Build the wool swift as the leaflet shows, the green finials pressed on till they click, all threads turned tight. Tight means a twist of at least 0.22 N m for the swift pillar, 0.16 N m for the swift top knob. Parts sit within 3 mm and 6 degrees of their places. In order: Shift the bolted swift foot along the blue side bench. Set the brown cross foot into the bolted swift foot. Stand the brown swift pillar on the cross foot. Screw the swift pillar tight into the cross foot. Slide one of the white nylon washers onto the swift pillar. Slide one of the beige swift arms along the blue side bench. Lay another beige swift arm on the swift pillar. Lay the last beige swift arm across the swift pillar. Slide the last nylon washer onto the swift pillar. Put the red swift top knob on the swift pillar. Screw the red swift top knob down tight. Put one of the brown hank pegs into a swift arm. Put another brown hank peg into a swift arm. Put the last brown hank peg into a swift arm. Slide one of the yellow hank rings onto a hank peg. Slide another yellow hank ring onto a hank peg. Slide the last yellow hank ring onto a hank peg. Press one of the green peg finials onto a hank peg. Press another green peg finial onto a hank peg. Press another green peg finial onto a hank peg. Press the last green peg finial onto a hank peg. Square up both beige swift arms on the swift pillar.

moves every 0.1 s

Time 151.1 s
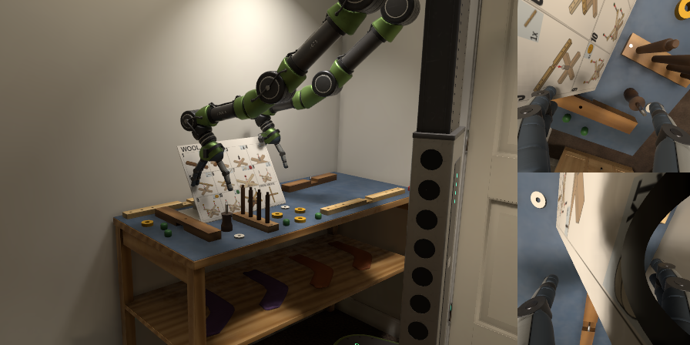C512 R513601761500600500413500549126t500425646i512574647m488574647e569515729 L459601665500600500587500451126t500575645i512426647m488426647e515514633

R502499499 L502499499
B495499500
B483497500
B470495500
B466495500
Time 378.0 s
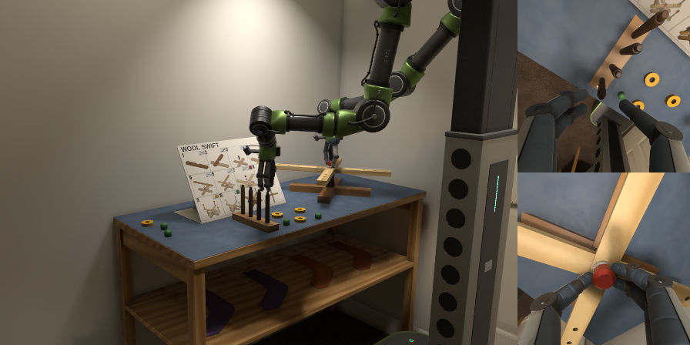C512 R581602773501600510490490599023t500478644i512519646m488518646e641516732 L508597649500600500534500594043t500531646i512470647m488470646e588535625

R499500500499582502500
R499499501499582502500
R500500501500582502500
R500500501500582502500
R500500501501582502500
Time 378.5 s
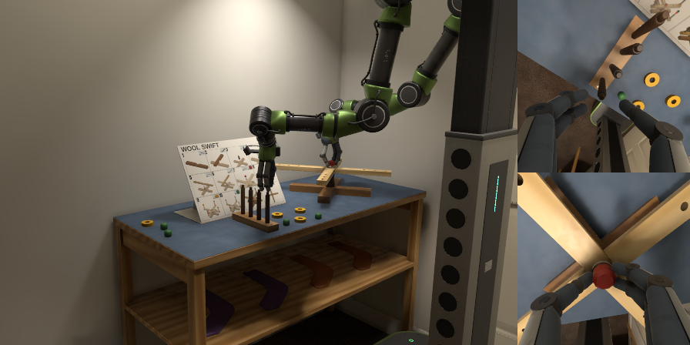C512 R581602772509599504583490555023t500479644i512519646m488518646e653525723 L508597649500600500534500594043t500531646i512470647m488470646e588535625

R501500501501580502500
R501500501501575502500
R501499502501566502500
R501499501501546502500
R501499501501527502500
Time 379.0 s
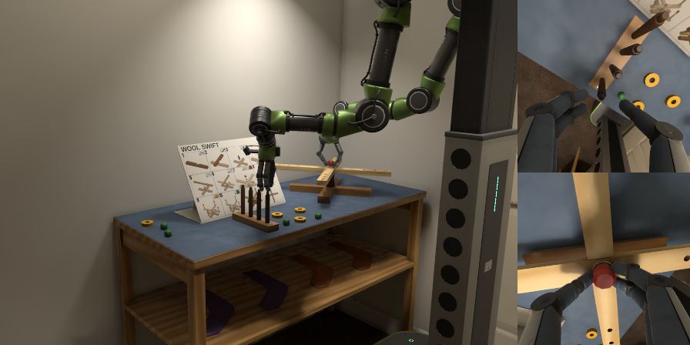C512 R580602773509600496593490465023t500479644i512519646m488518646e659530716 L508597649500600500534500594043t500531646i512470647m488470646e588535625

hold
hold
hold
hold
R502499500501498500500t500507499i500496499m500495499
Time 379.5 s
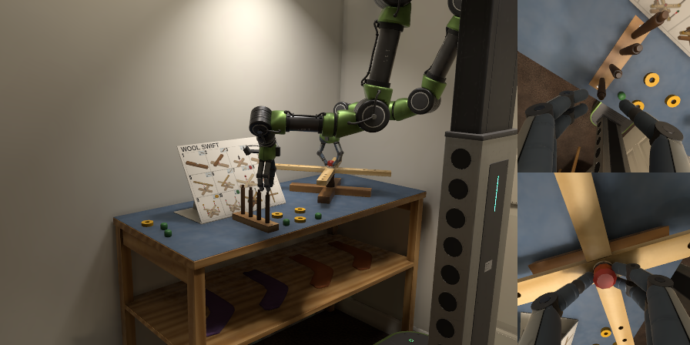C512 R580602773507600496589492456023t500479644i512520646m488519646e660530715 L508597649500600500534500594043t500531646i512470647m488470646e588535625

R502499500501495500500t500502500i500498500m500498500
R502499500500484500500t500499500i500501500m500501500
R502499500500471500500t500498500i500502500m500502500
R502499500500452500500t500497500i500503500m500504500
R501499499500437500500t500496500i500505500m500504500
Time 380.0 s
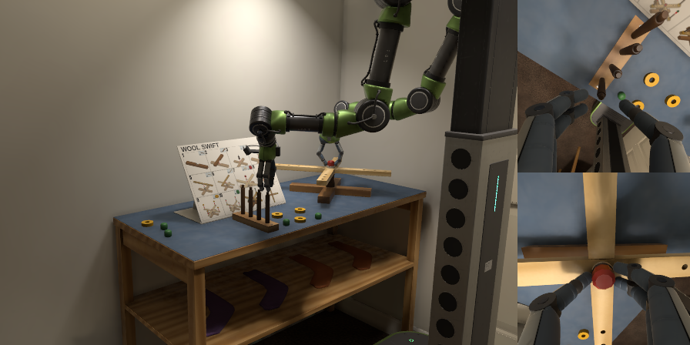C512 R581602773509600499599491488030t500475645i512522646m488522646e659530716 L508597649500600500534500594043t500531646i512470647m488470646e588535625

R501499499499426500500t500495500i500505500m500506500
R500499499499421501500t500495500i500505500m500505500
R499498500499419502500t500497500
R499498499499419502500t500499500
R499498499499419501500t500501500m500501500
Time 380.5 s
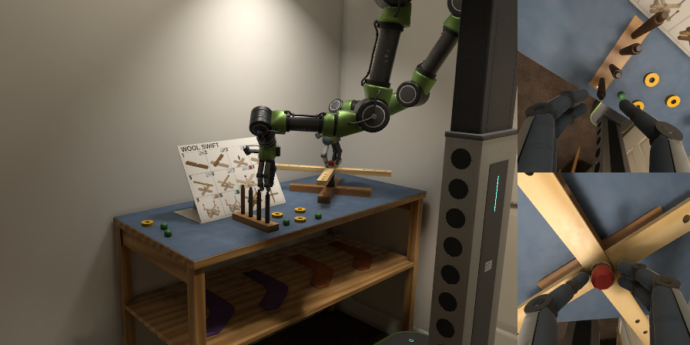C512 R581602773506600508560490580040t500470645i512528646m488527646e652524725 L508597649500600500534500594043t500531646i512470647m488470646e588535625

R500498498498419500500
R501498498498419500500
R502498498498419500500
R502498498498419500500
R502497498499419499500
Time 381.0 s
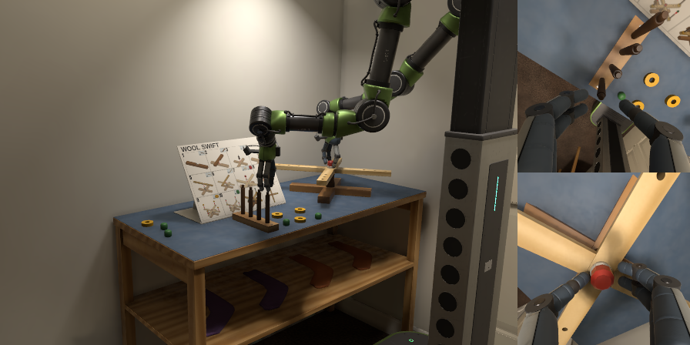C512 R581602773497600509467491594040t500471645i512528646m488528646e639514733 L508597649500600500534500594043t500531646i512470647m488470646e588535625

R502497498499419499500
R503498498499419499500
R503499499500419499500
R503499499500419499500
R503499500500419499500
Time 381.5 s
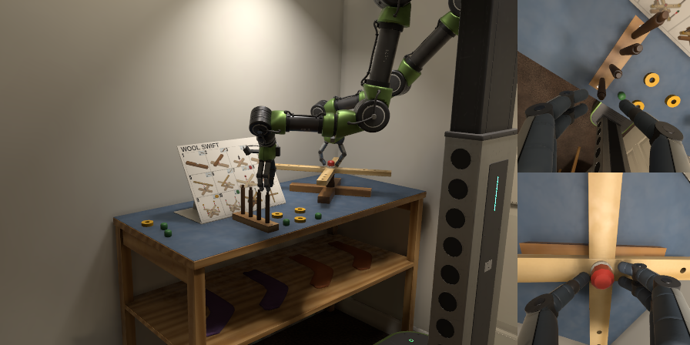C512 R580602773491600501401491504040t500471645i512528646m488528646e635514729 L508597649500600500534500594043t500531646i512470647m488470646e588535625

R503498500500419499500
R503498500501419499500
R503498500501420499500
R503498500501425499500
R503499501501434499500
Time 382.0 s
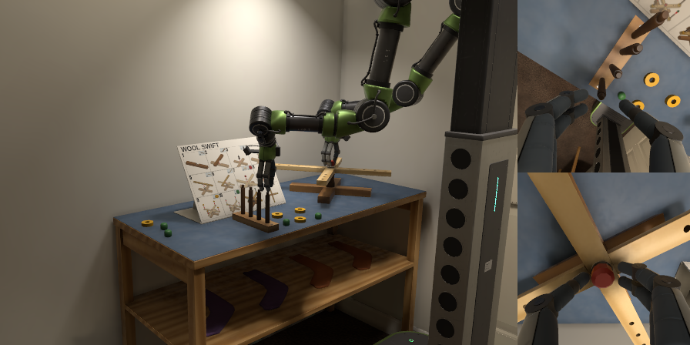C512 R581602773495600492447491415040t500471645i512528646m488528646e645523719 L508597649500600500534500594043t500531646i512470647m488470646e588535625

R502499501502454500500
R502499501502474500500
hold
hold
hold
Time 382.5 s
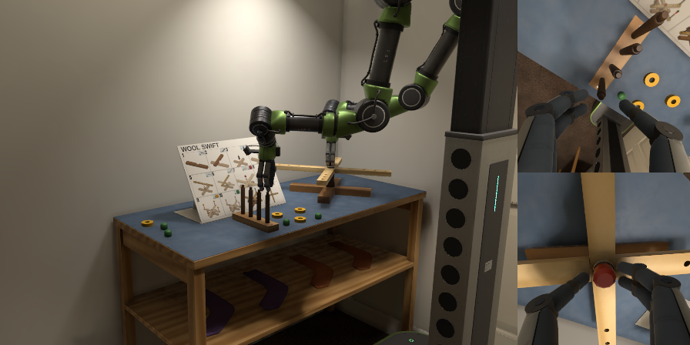C512 R581601773498600493476493403040t500471645i512528646m488528646e650526716 L508597649500600500534500594043t500531646i512470647m488470646e588535625

hold
R502500499500501500500t500504500i500496500m500496500
R502500499499503500500t500511500i500488500m500488500
R502500499499504500500t500511500
R501499500500507500500t500501500i500499500m500499500
R501500500500517500500t500503498i500500499m500500499
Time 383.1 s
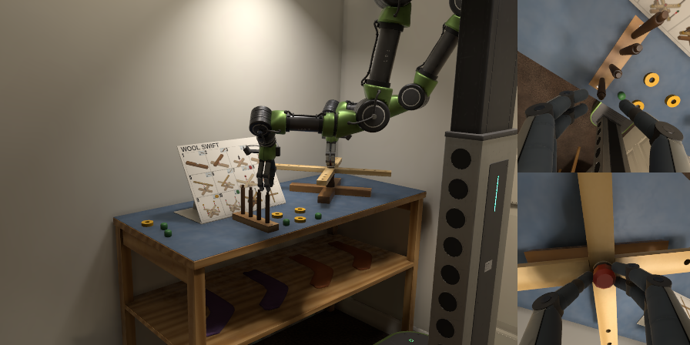C512 R581601773498600492473492404026t500477646i512520647m488520647e650526716 L508597649500600500534500594043t500531646i512470647m488470646e588535625

R501500499500530500500t500507497i500497498m500496498
R501500499500548501500t500510497i500494498m500494498
R501501498500563500500t500508497
R501500498500573500500t500510497i500494498m500494498
R501500498500578499500
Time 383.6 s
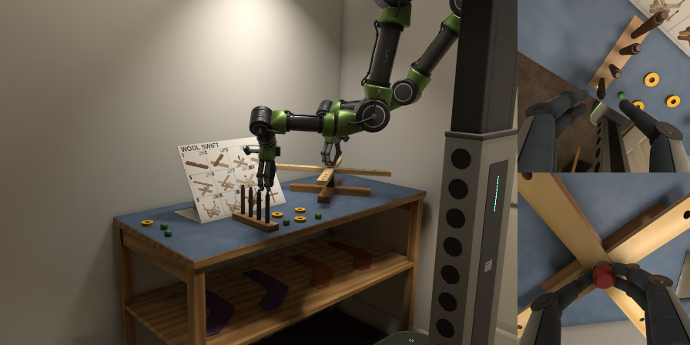C512 R581602773493600494429491431024t500478644i512519646m488519646e642521721 L508597649500600500534500594043t500531646i512470647m488470646e588535625

R501499499500580499500i500495499m500495499
R501499499500580499500
R501499499500581499500
R500499499499581500500
R500499499499581500500
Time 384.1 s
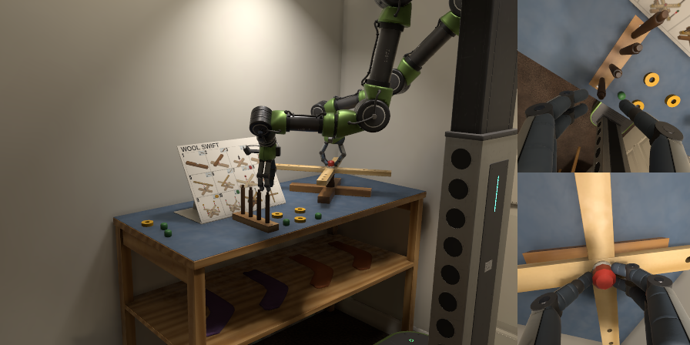C512 R581602773492600505408491539023t500478645i512519646m488518646e634512731 L508597649500600500534500594043t500531646i512470647m488470646e588535625

R500499499499581500500
R500499499499581500500
R500500500499581501500
R499500500499581501500
R500500500499581502500
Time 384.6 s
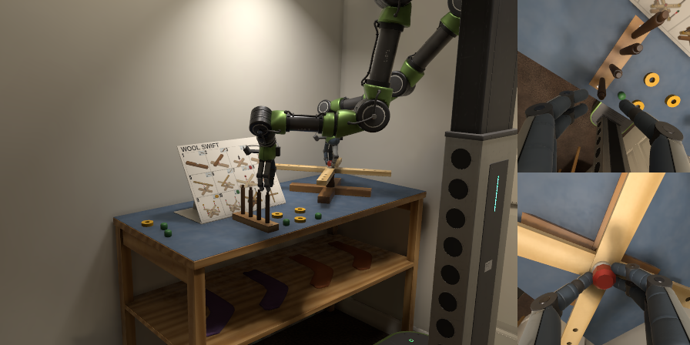C512 R581602772501600509490491599023t500478644i512519646m488519646e641516732 L508597649500600500534500594043t500531646i512470647m488470646e588535625

R499499501500582502500
R500499501500582502500
R500500501500582502500
R500500501500582502500
R501500501500581502500
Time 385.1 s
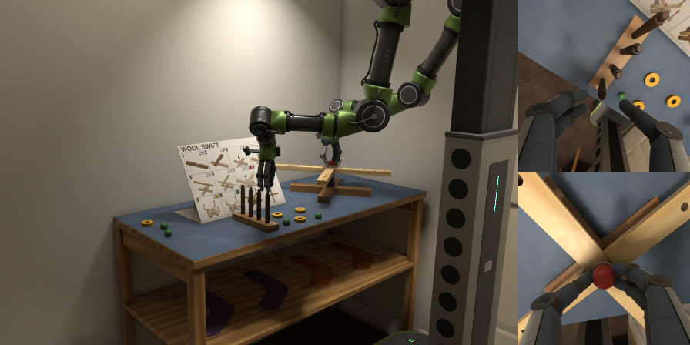C512 R581602773509599505583490555023t500479644i512519646m488519646e653525723 L508597649500600500534500594043t500531646i512470647m488470646e588535625

R501500501501580502500
R501500501501575502500
R501500501501566502500
R501499501501547502500
hold
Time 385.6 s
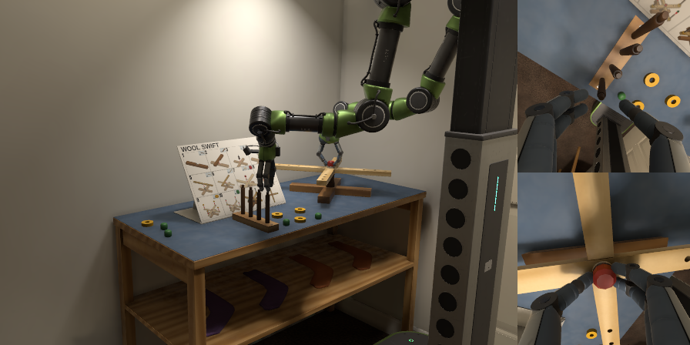C512 R581602773509600496593490465023t500479644i512519646m488519646e659530716 L508597649500600500534500594043t500531646i512470647m488470646e588535625

hold
hold
hold
hold
R502499500501499500500t500507498i500495498m500495498
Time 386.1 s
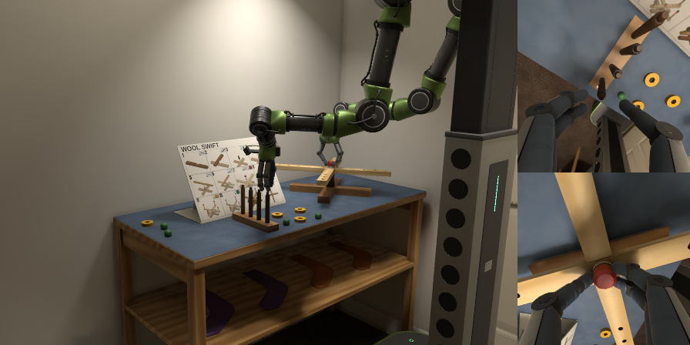C512 R580602773507600496589491456023t500479644i512519646m488519646e659530715 L508597649500600500534500594043t500531646i512470647m488470646e588535625

R502499500501495500500t500502500i500498500m500498500
R502499500500484500500t500499500i500501500m500501500
R502499500500470500500t500498500i500502500m500502500
R502499500500452500500t500497500i500503500m500504500
R501499499500437500500t500496500i500505500m500505500
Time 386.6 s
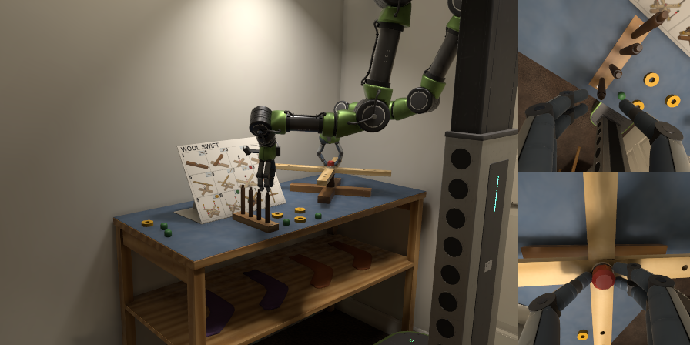C512 R581602773509600499599491488030t500475645i512522646m488522646e659530716 L508597649500600500534500594043t500531646i512470647m488470646e588535625

R500499499499427501500t500495500i500506500m500506500
R500499499499421501500t500495500i500505500m500505500
R499498500499419502500t500497500
R499498499499419502500t500500501
R499498499498419501500t500501500
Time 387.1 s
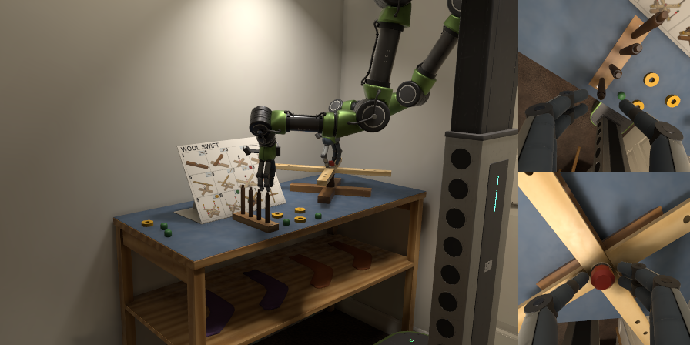C512 R581602773507600507568490573040t500470645i512527646m488527646e652524725 L508597649500600500534500594043t500531646i512470647m488470646e588535625

R501498498498419500500t500501500
R501497498498419500500
R502497498499419500500
R502497498499419500500
R502498498499419499500
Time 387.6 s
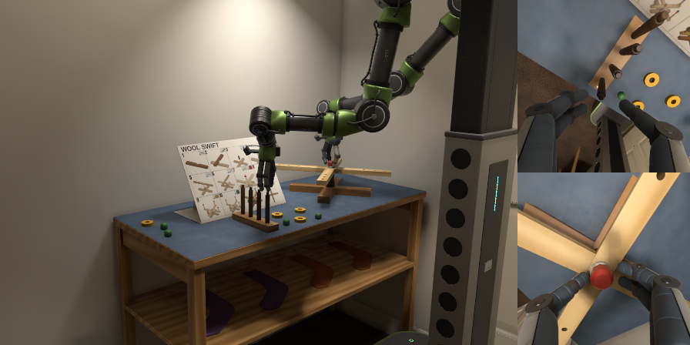C512 R581602773496600509457490590040t500471645i512527646m488528646e639514733 L508597649500600500534500594043t500531646i512470647m488470646e588535625

R502498498499419499500
R502498498499419499500
R503499498499419499500
R503499499500419499500
R503499500500419499500
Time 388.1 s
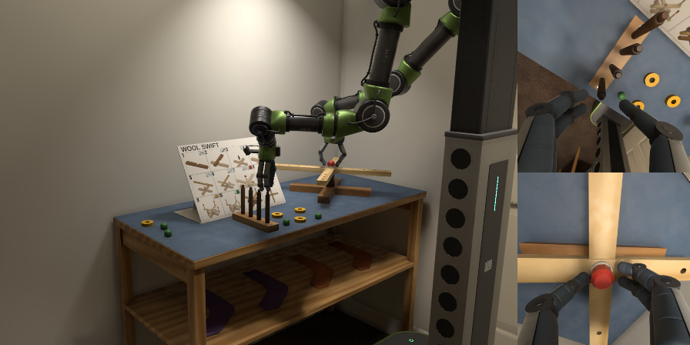C512 R580602773490600500401490504040t500471645i512527646m488528646e635514729 L508597649500600500534500594043t500531646i512470647m488470646e588535625

R503498500501419499500
R503498500501419499500
R503499500501420499500
R503499501501425499500
R503499501502434499500
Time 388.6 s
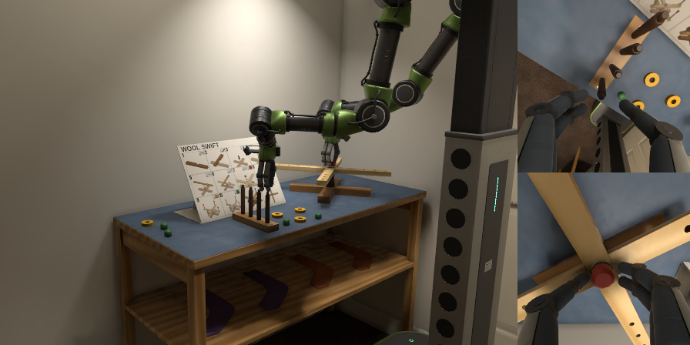C512 R581602773495600492448491415040t500471645i512527646m488528646e645523719 L508597649500600500534500594043t500531646i512470647m488470646e588535625

R503498501502454500500
hold
R502499500501489500500
hold
hold
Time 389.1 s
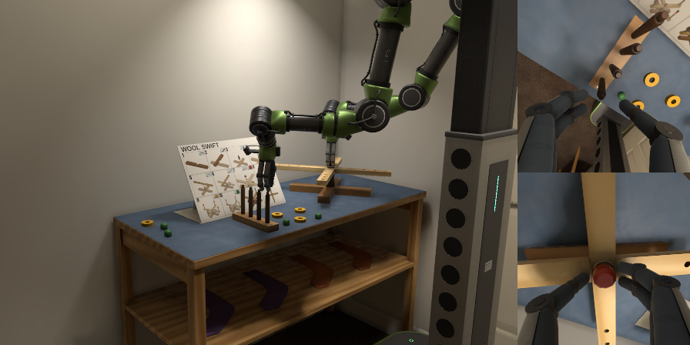C512 R581602773498600493476492403040t500471645i512527646m488528646e650527716 L508597649500600500534500594043t500531646i512470647m488470646e588535625

hold
R501499499500502500500t500504500i500496500m500496500
R501499499500503500500t500512500i500489500m500488500
R501499500500504500500i500489500
R501500500500507500500t500502500i500499500m500499500
R501500500500517501500t500503498i500500499m500500499
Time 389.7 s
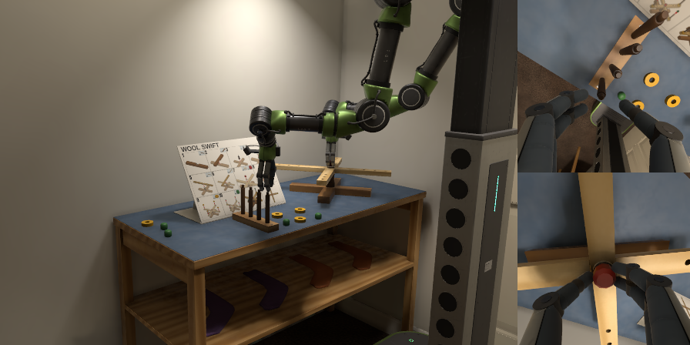C512 R581602773498600493474493404025t500478646i512520647m488520647e650526716 L508597649500600500534500594043t500531646i512470647m488470646e588535625

R502501499500530501500t500507497i500496498m500496498
R502501499499548500500t500509497i500494498m500494498
R502501498499563500500t500510497i500492498m500493498
R501500498500573500500
R501500498500578499500i500494499
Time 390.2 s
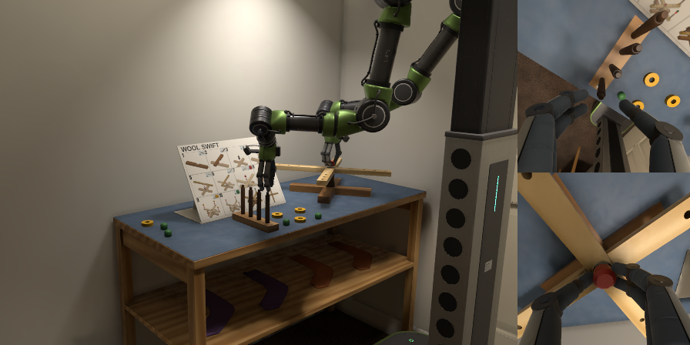C512 R581602773493600494429491430023t500479645i512519646m488519646e642521721 L508597649500600500534500594043t500531646i512470647m488470646e588535625

R501500498500580499500
R501500499499580499500
R501500499499581499500
R500499499499581499500
R500499499499581500500
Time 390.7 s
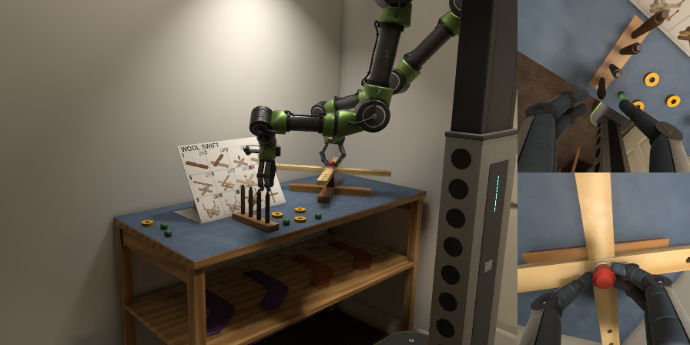C512 R581602773492600503405491528023t500478645i512519646m488518646e634512731 L508597649500600500534500594043t500531646i512470647m488470646e588535625

R500500499499581500500
R500500500499581501500
R500500500499581501500
R499500500499581501500
R499500500499581501500
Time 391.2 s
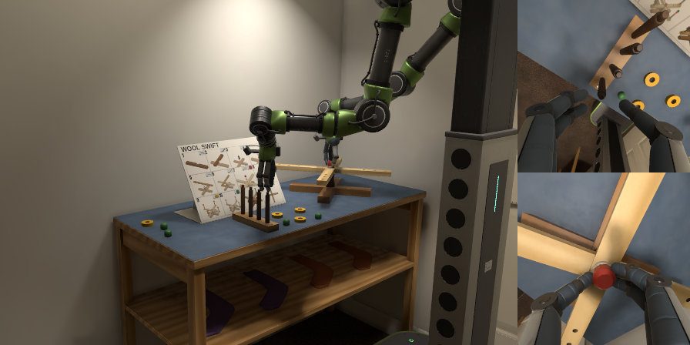C512 R581602773499600509479491597023t500478645i512519646m488518646e641516732 L508597649500600500534500594043t500531646i512470647m488470646e588535625

R499500501500582501500
R500500501500582501500
R500500501500582502500
R501500501500581502500
R501500501501581502500
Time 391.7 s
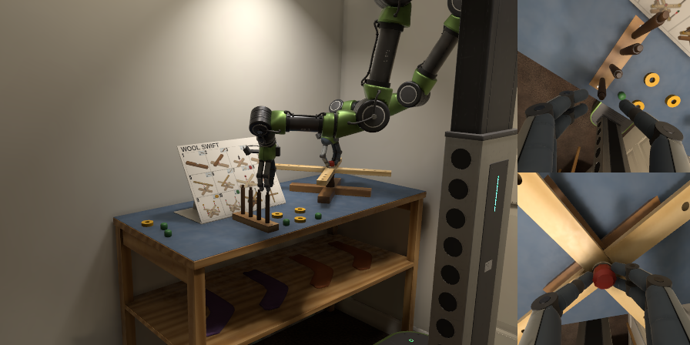C512 R581602773509600504583490555023t500478645i512519646m488519646e653525724 L508597649500600500534500594043t500531646i512470647m488470646e588535625

R501500501501580502500
R501500501501575502500
R501500502501567502500
R501500501502547502500
hold
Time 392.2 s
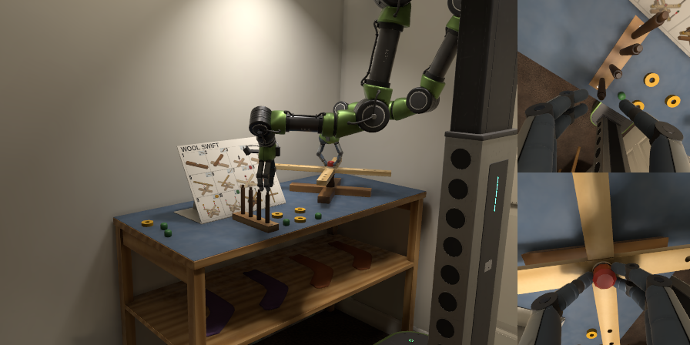C512 R581602773509600496593491465023t500479645i512519646m488519646e659530716 L508597649500600500534500594043t500531646i512470647m488470646e588535625

hold
hold
hold
hold
R502499500500499500500t500507498i500495498m500496499
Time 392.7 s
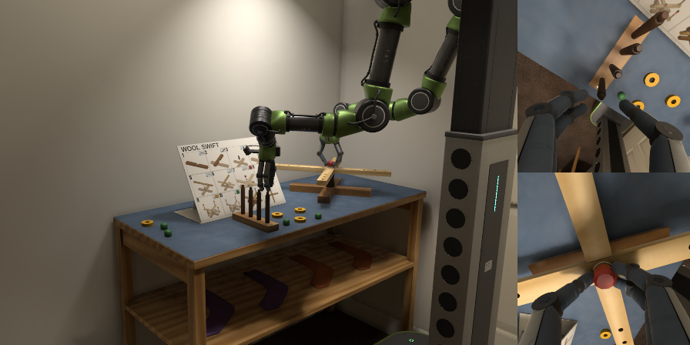C512 R580602773507600497590492456023t500479645i512519646m488519646e660530715 L508597649500600500534500594043t500531646i512470647m488470646e588535625

R502499500500496500500t500502500i500498500m500499500
R502499500500485500500t500499500i500501500m500501500
R502499500500472500500t500498500i500502500m500502500
R502499500499454500500t500497500i500503500m500503500
R501499499499440500500t500496500i500504500m500504500
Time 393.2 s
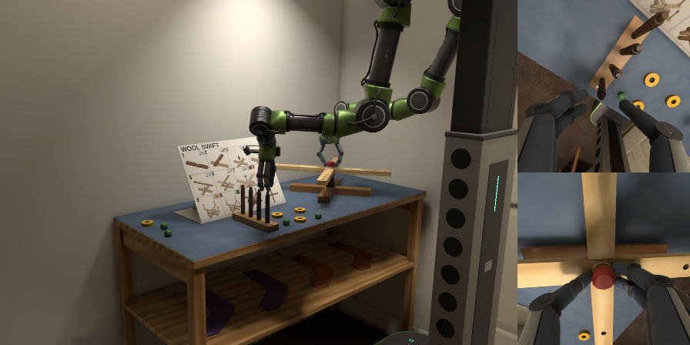C512 R581602773509600499599491487030t500475645i512522646m488522646e659530716 L508597649500600500534500594043t500531646i512470647m488470646e588535625

R500498499499430501500t500495500i500506500m500506500
R500498499499425501500t500495500i500505500
R499497500499423502500t500497500i500504500m500504500
R500498500499423502500t500499500
R500498499499423501500t500501500
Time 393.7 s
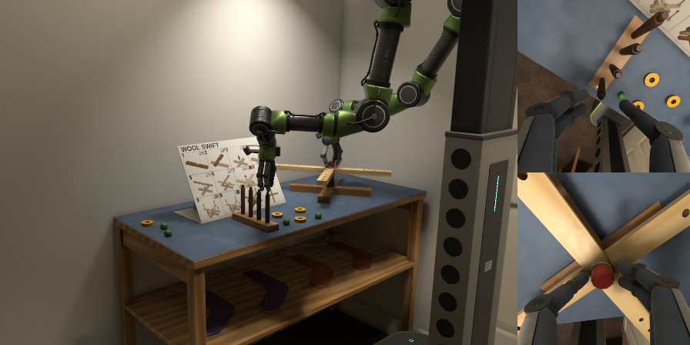C512 R581602773506600507565491576041t500470645i512528647m488527646e652524725 L508597649500600500534500594043t500531646i512470647m488470646e588535625

R500498499499423501500
R501497498499423500500
R501497498499423500500
R502497498499423499500
R502498498499423499500
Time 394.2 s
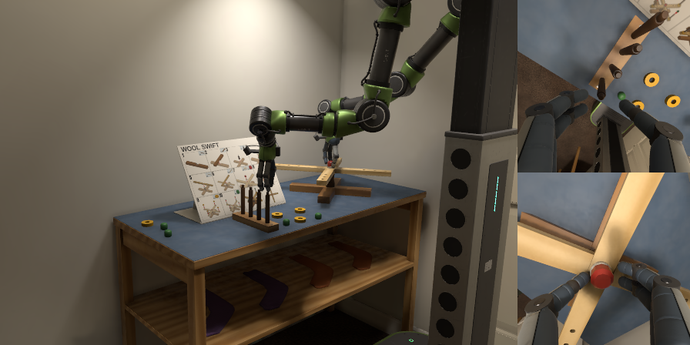C512 R581602773497600509468490594040t500471645i512528647m488528646e640515732 L508597649500600500534500594043t500531646i512470647m488470646e588535625

R502498498499423499500
R502498498499423499500
R502498499499423499500
R503498499499423499500
R503498499500423499500
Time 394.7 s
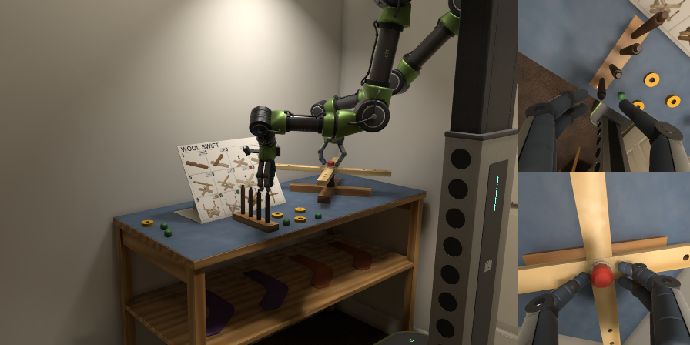C512 R580602773491600502403491521040t500471645i512528647m488528646e635513730 L508597649500600500534500594043t500531646i512470647m488470646e588535625

R503498499500423499500
R503498500501423499500
R503498500501423499500
R503499500501423499500
R503499501501423499500
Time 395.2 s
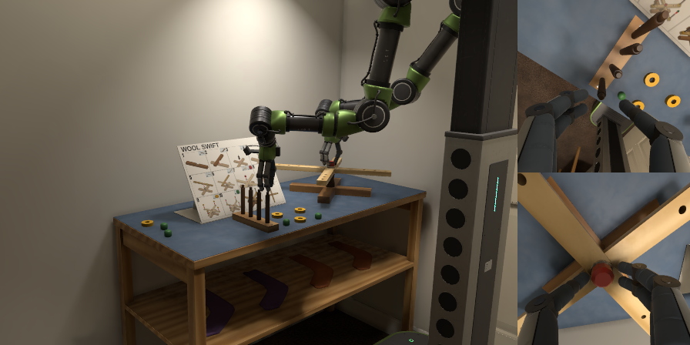C512 R581602773493600493432491427040t500471645i512528647m488528646e643522721 L508597649500600500534500594043t500531646i512470647m488470646e588535625

R502499501501423499500
R502498501501423500500
R502498501501423500500
R502498501501424501500
R501499501501429501500
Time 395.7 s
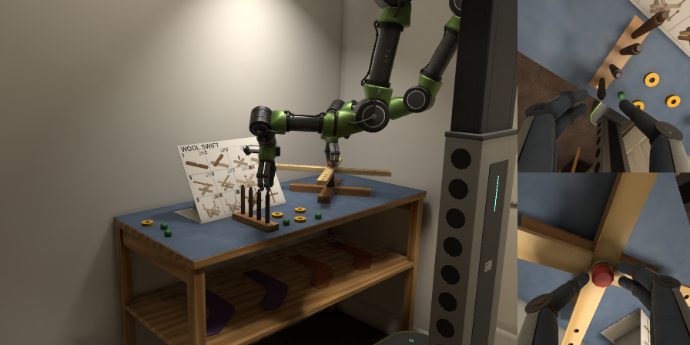C512 R581601772503599490527490404040t500471645i512528647m488528646e655529714 L508597649500600500534500594043t500531646i512470647m488470646e588535625

R501499501502437501500
R500498502502456502500
hold
hold
hold
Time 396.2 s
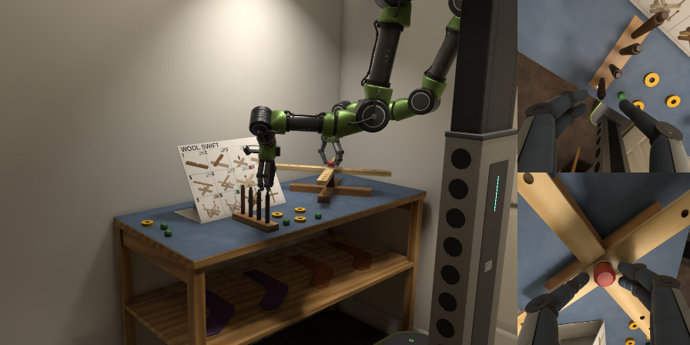C512 R580601773505600494568492428040t500471645i512528647m488528646e659530713 L508597649500600500534500594043t500531646i512470647m488470646e588535625

R502500500500499500500
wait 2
R502499499500501500500t500504500i500496500m500497500
R501499499500503500500t500512500i500488500m500489500
R501499499500504500500i500488500
R501500500500507500500t500504500i500497500m500496500
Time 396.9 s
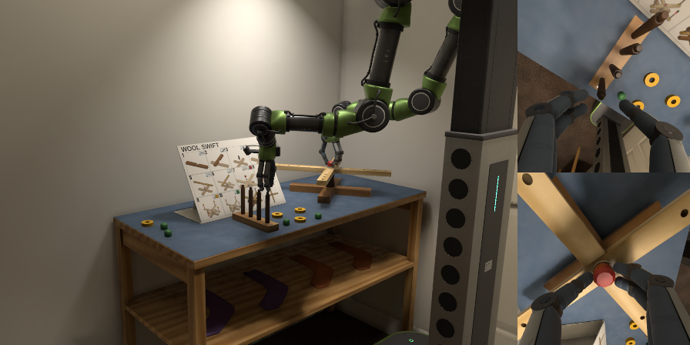C512 R581601773505600494568492427028t500477646i512522647m488522646e659530713 L508597649500600500534500594043t500531646i512470647m488470646e588535625

R502500500500517500500t500506497i500497498m500498499
R502500499500530500500t500516493i500489495m500491496
R503500499500548500500t500524488i500482492m500483493
R502499499500563500500
R502499499500574500500t500525489i500482494m500482494
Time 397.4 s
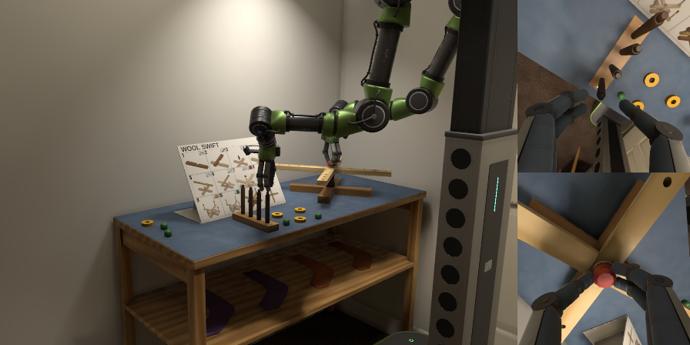C512 R581601773502600491530491405023t500480644i512519645m488520645e656529714 L508597649500600500534500594043t500531646i512470647m488470646e588535625

R502498499501579500500
R501499499501581499500t500524490
R501499499502582499500
R501500499501582499500
R500500499501581498500
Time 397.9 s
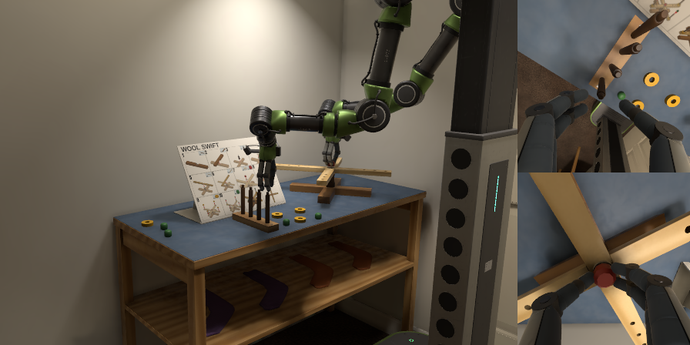C512 R581602773494600493440490421022t500480644i512519646m488519646e645523720 L508597649500600500534500594043t500531646i512470647m488470646e588535625

R500501500500576498500
R500501500500568498500
R500502500500556499500
R500502500500546499500
R500502500500539499500
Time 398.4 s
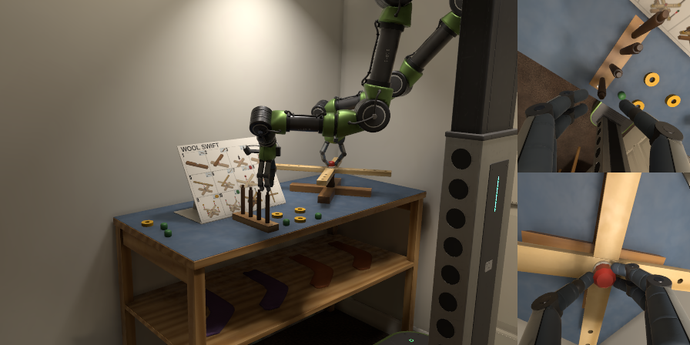C512 R581602772491600501400491500022t500480644i512518646m488519645e636514728 L508597649500600500534500594043t500531646i512470647m488470646e588535625

R500502501500535500500
R500502501500534500500
R500502501499533500500
R500502501499533500500
R500502501499533500500
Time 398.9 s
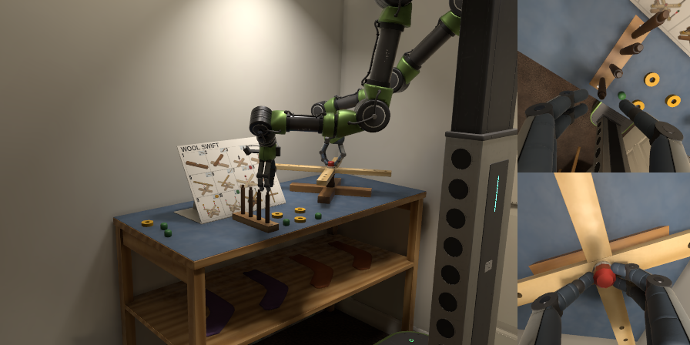C512 R581602772493600505413492549022t500479644i512518645m488519645e634511732 L508597649500600500534500594043t500531646i512470647m488470646e588535625

R500502501500533500500
R500502501500533500500
R500502501500533501500
R500502501500533501500
R500502501500533501500
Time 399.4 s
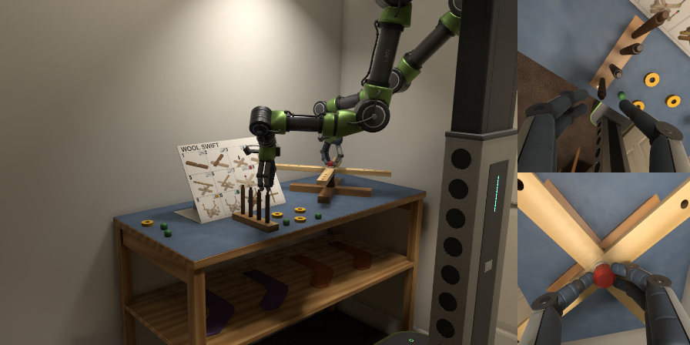C512 R581602772496600507442492581022t500479644i512518645m488519645e636512733 L508597649500600500534500594043t500531646i512470647m488470646e588535625

R500502501500533500500
R500502502499533500500
R500502502499531501500
R500502502499523501500
R500502501500514501500
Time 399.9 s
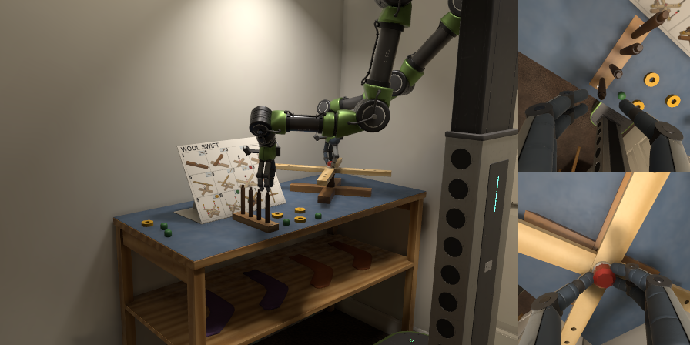C512 R581602772499600508476492597022t500479644i512518645m488519645e640514733 L508597649500600500534500594043t500531646i512470647m488470646e588535625

hold
R501500500500499500500
hold
hold
hold
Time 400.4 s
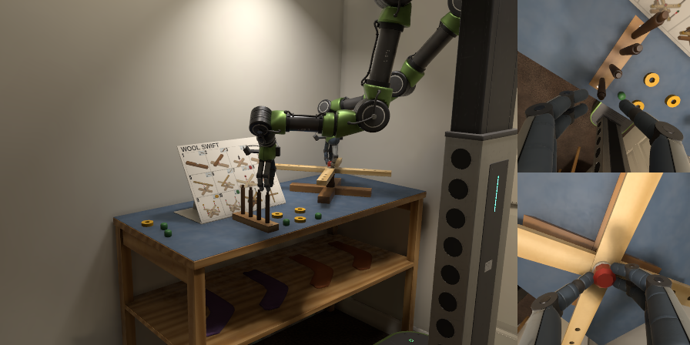C512 R581602772500600508482492598022t500479644i512518645m488519645e640515733 L508597649500600500534500594043t500531646i512470647m488470646e588535625

hold
R501500501500506501500
R501501501500512501500
R501501501500518501500
R501501501499519501500
